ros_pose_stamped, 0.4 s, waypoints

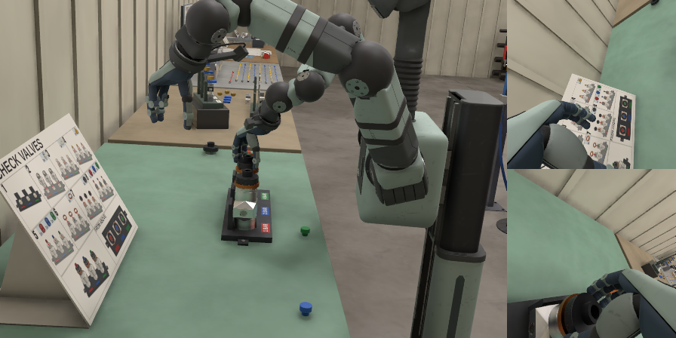R 405 -19 140, 0 -1 -100, 69 -72 1, 57, tips 12 4 104, 18 74 105, 3 74 105, -11 73 103. L 504 348 315, -1 0 -100, -82 57 1, 66, tips 13 0 105, 20 -79 106, 5 -78 106, -8 -34 55. Base. Camera 257 1372 547, 9 -95 -29, -99 -11 5
right_pose: {position: {x: 0.4054, y: -0.0189, z: 0.1404}, orientation: {x: 0.929, y: 0.371, z: -0.001, w: 0.003}}
right_gripper: {position: 0.0575}
right_thumb: {thumb_x: 0.0119, thumb_y: 0.0039, thumb_z: 0.1044}
right_index: {index_x: 0.0180, index_y: 0.0737, index_z: 0.1055}
right_middle: {middle_x: 0.0035, middle_y: 0.0743, middle_z: 0.1052}
right_ring: {ring_x: -0.0108, ring_y: 0.0729, ring_z: 0.1025}
left_pose: {position: {x: 0.5038, y: 0.3484, z: 0.3148}, orientation: {x: 0.466, y: -0.885, z: -0.004, w: 0.004}}
left_gripper: {position: 0.0662}
left_thumb: {thumb_x: 0.0127, thumb_y: 0.0003, thumb_z: 0.1047}
left_index: {index_x: 0.0201, index_y: -0.0787, index_z: 0.1056}
left_middle: {middle_x: 0.0051, middle_y: -0.0782, middle_z: 0.1057}
left_ring: {ring_x: -0.0082, ring_y: -0.0338, ring_z: 0.0553}
base: {forward: 0.0000, left: 0.0000, turn_left: 0.000}

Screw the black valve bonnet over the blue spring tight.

right_pose: {position: {x: 0.4056, y: -0.0177, z: 0.1419}, orientation: {x: 0.841, y: 0.542, z: -0.001, w: 0.004}}
right_gripper: {position: 0.0579}
right_thumb: {thumb_x: 0.0125, thumb_y: 0.0037, thumb_z: 0.1043}
right_index: {index_x: 0.0179, index_y: 0.0738, index_z: 0.1054}
right_middle: {middle_x: 0.0035, middle_y: 0.0750, middle_z: 0.1052}
right_ring: {ring_x: -0.0108, ring_y: 0.0737, ring_z: 0.1025}
left_pose: {position: {x: 0.5039, y: 0.3490, z: 0.3146}, orientation: {x: 0.466, y: -0.885, z: -0.004, w: 0.004}}
left_gripper: {position: 0.0659}
left_thumb: {thumb_x: 0.0128, thumb_y: 0.0001, thumb_z: 0.1048}
left_index: {index_x: 0.0201, index_y: -0.0788, index_z: 0.1056}
left_middle: {middle_x: 0.0051, middle_y: -0.0783, middle_z: 0.1057}
left_ring: {ring_x: -0.0082, ring_y: -0.0336, ring_z: 0.0552}
